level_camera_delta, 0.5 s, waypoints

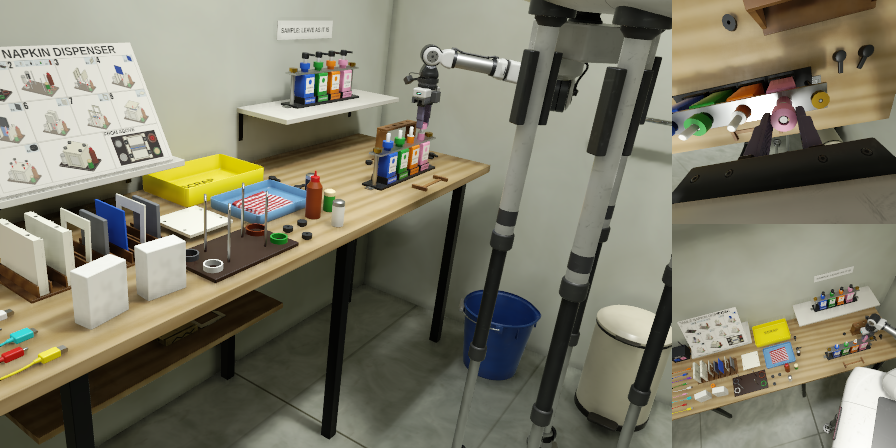R 324 418 1983, 1 100 0, 57 0 82, 33. Base. Camera 581, 3 38 93, 100 -8 0

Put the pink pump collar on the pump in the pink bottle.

R500519500500500500468 B500500500
